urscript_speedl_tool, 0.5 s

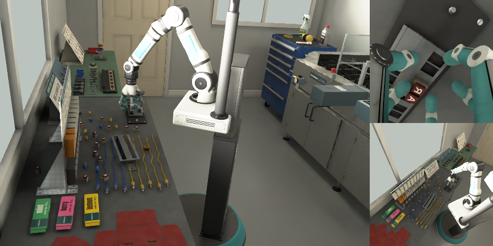R -250 831 1917, 2 100 -7, -99 3 10, 62, tips 0 -39 146, 37 -12 146, 23 31 146, -23 32 146, -37 -12 146. Base. Camera 883, 4 42 90, 100 -8 0

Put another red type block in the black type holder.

speedl(in_tool([0.206, 0.043, -0.045, 0.10, -0.08, -1.24]), a=5)
rq_move(156)
set_thumb([0.000, 0.000, 0.000])
set_index([0.000, 0.000, 0.000])
set_middle([0.000, 0.000, 0.000])
set_ring([0.000, 0.000, 0.000])
set_little([0.000, 0.000, 0.000])
set_base([0.000, 0.000, 0.000])
